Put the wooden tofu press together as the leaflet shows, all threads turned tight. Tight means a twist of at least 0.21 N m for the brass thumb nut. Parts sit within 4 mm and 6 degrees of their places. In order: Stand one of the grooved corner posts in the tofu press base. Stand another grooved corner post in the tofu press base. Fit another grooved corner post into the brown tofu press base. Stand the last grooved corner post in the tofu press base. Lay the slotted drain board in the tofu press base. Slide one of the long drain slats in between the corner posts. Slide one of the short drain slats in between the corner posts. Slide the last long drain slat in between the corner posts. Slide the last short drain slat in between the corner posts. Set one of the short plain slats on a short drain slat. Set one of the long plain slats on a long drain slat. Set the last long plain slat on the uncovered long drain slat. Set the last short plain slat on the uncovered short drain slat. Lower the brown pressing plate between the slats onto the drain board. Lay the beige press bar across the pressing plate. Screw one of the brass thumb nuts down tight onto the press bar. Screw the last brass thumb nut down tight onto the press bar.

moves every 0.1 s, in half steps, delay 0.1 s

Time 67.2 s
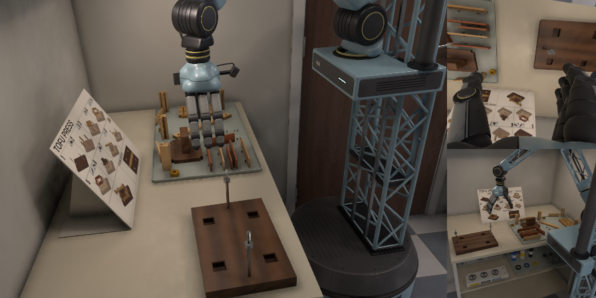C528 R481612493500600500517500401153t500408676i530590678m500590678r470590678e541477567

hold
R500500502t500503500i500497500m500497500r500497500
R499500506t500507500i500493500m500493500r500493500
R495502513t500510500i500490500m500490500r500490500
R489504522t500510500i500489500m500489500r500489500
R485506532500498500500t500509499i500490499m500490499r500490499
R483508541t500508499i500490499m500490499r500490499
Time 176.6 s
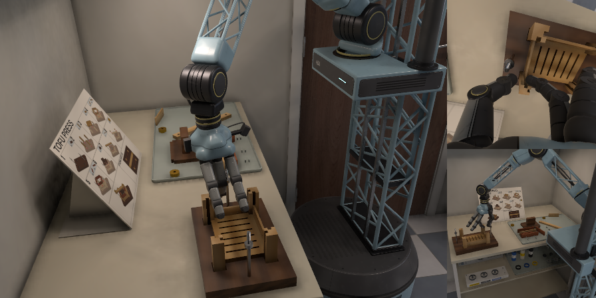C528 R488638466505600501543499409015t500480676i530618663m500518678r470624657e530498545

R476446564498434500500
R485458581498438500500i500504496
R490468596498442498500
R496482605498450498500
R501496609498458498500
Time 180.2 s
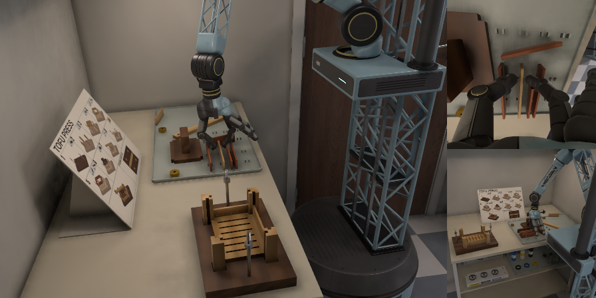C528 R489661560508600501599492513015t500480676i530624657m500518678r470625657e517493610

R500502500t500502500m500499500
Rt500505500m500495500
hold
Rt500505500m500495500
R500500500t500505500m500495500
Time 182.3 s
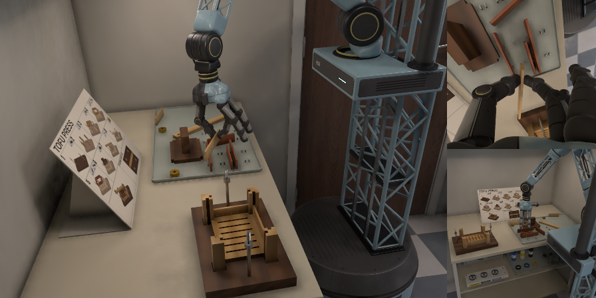C528 R488639535508600497592492461000t500488675i530599674m500511677r470597675e528481594

R495464392500564500500t500525487i500496501r500498501
R493468390500566500500
R493470390500568502500
R491472392500568502500
R491478392498570500500
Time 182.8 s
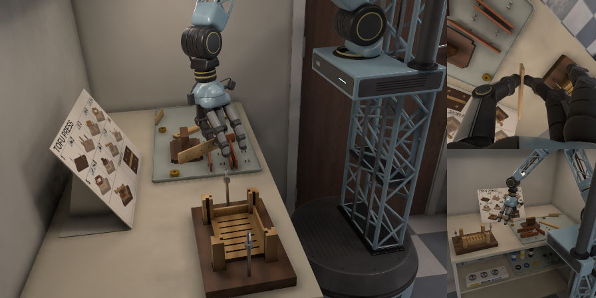C528 R486630506504600494552493415000t500488675i530595676m500511677r470595676e534480573

R492484394498570500500
R493490398500570502500
R495494399500570502500
R495498399500570500500
R497502401500570500500
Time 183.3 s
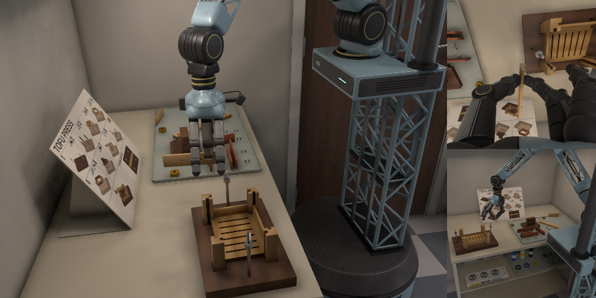C528 R484627478500600493490493401000t500488675i530595676m500511677r470595676e540485551

R501506402500570502500
R507506403500570502500
R508508406500570502500
R508510406500570502500
R512512406498568502500
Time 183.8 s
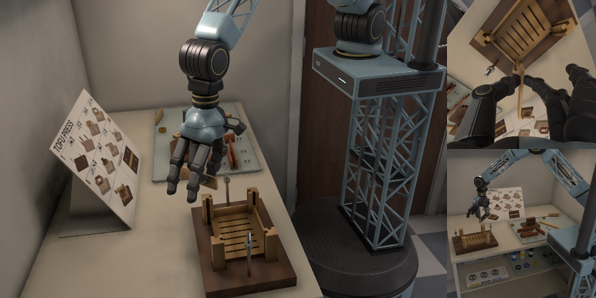C528 R485629452496600495431493428000t500488675i530595676m500511677r470595676e548495527

R514512407500568502500
R512514415500564502500
R512516425500556502500
R507516450498538502500
R504510472498522502500
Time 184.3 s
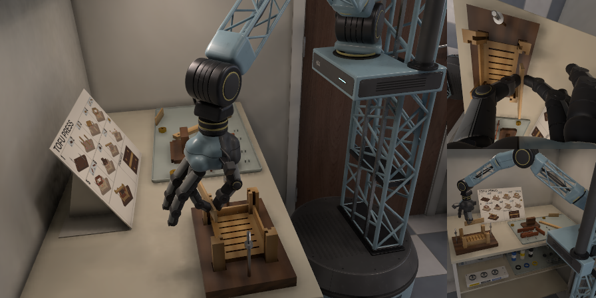C528 R488633429493600499403493477000t500488675i530595676m500511677r470595676e556509510

R500506490
R501504496500502500500
R500504500500500500500
hold
hold
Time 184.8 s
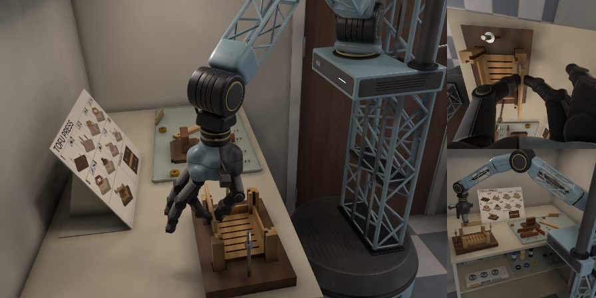C528 R488634427493600499402492483000t500488675i530595676m500511677r470595676e556511509

hold
hold
R502504502502500502500
R503510503501500506500
R504514501
R502514502502500502500
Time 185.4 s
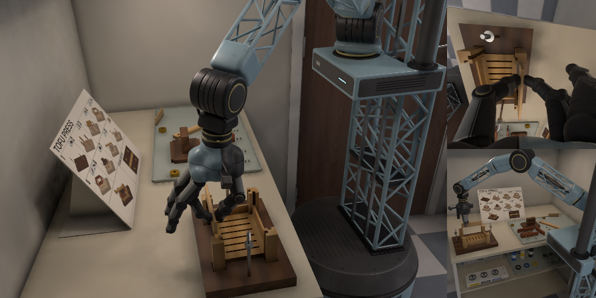C528 R489636427490599499402490483000t500488675i530595676m500511677r470595676e558510508

R498516502
R500522500
R500532500
R500544500
R500552500
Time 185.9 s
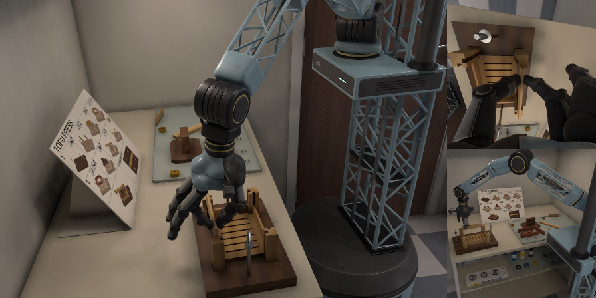C528 R488642427489599500402490483000t500488675i530595676m500511677r470595676e556515505

R502550500
R502546502
R500540502
R500530500
R500518500
